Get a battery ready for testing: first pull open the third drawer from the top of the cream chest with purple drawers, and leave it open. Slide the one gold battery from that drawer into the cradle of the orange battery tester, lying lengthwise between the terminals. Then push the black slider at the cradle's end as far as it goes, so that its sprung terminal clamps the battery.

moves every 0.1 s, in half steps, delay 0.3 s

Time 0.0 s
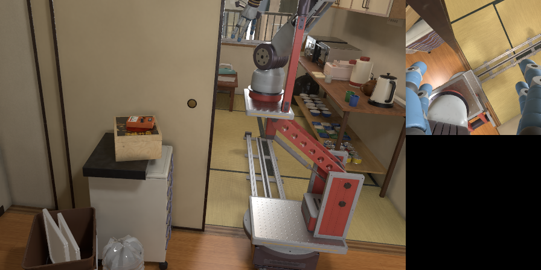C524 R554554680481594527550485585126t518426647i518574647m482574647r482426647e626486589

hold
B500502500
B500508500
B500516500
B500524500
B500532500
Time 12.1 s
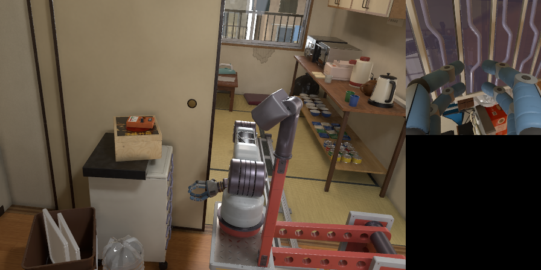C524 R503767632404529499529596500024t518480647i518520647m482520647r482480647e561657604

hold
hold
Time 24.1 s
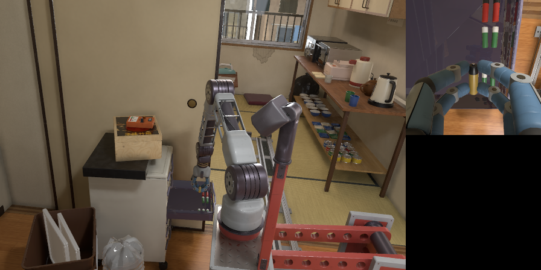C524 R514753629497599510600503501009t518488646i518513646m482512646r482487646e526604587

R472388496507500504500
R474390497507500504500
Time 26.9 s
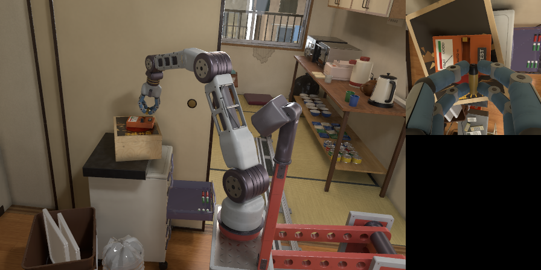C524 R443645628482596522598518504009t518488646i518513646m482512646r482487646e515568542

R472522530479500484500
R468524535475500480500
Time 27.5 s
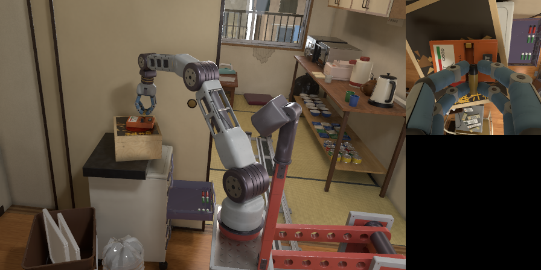C524 R438650634493600507600506502009t518488646i518513646m482512646r482487646e505580553

R500528500
R500526500
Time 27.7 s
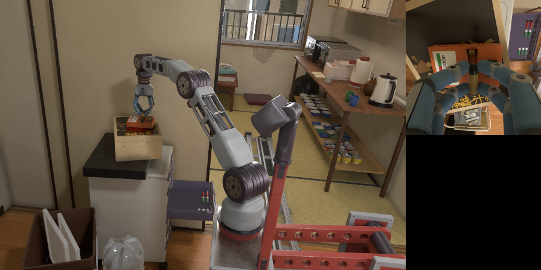C524 R436653636499600500600501501009t518488646i518513646m482512646r482487646e499590561

R500514500
R500506500
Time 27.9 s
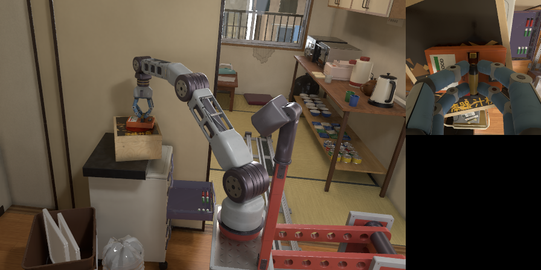C524 R436657636499600499600501501009t518488646i518513646m482512646r482487646e497594563

hold
Rt500506498m500488495
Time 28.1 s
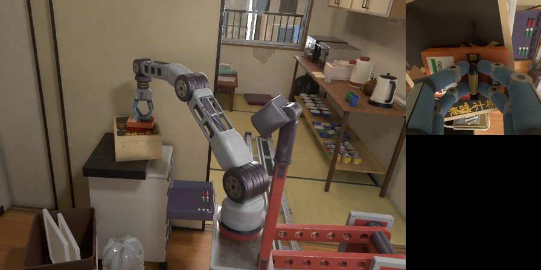C524 R436659636499600499600501501009t518488646i518513646m482512646r482487646e497594563

Rt500504498i500492497m500491496r500507497
R499498502t500501500i500497499m500497499r500502499
R499496502t500499500i500501500m500501500r500499500
R500492500
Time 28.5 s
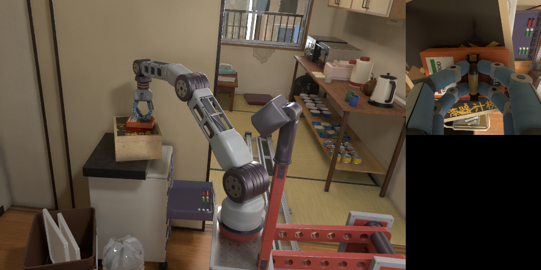C524 R436659636499600499600501501009t518488646i518513646m482512646r482487646e497594563

R500486500i500501500m500501500
R500482500t500499500i500501500m500501500r500499500
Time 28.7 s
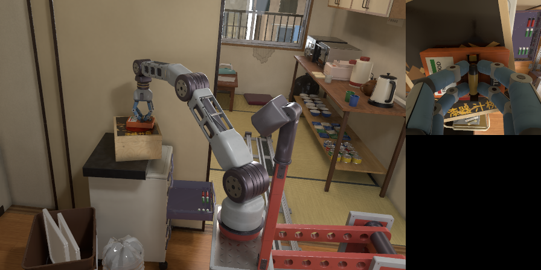C524 R436659636499600499600501501009t518488646i518513646m482512646r482487646e497594563

R500484500t500501500i500499500m500499500r500500501
R502488496t500504500i500496500m500496500r500504500
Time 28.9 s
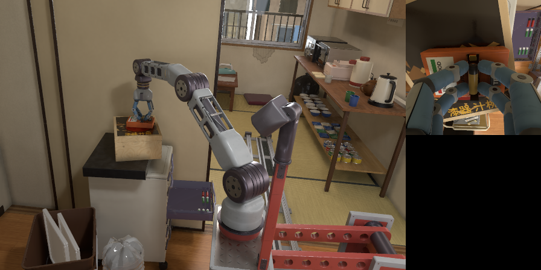C524 R435659636499600499600501501012t518487646i518514646m482513646r482485646e497594563

R500492496r500504500
Rt500504500i500496500m500496500r500505500
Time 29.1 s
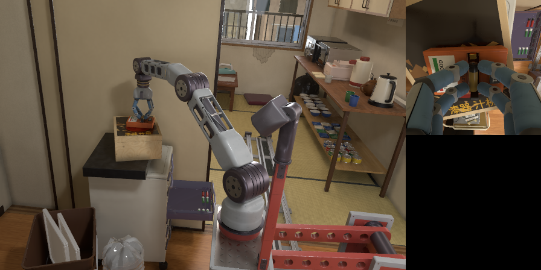C524 R435657636499600500600501501012t518487646i518514646m482513646r482486646e497594563

R498498499t500504500i500496500m500495500r500504500
Ri500496500r500504500
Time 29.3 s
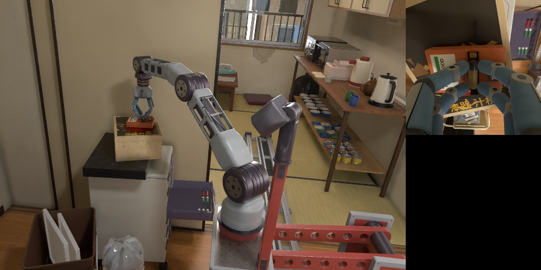C524 R436655636499600500600501501009t518488646i518513646m482512646r482486647e497594563

Rt500504500i500496500m500495500r500505500
Ri500496500m500497500r500505500
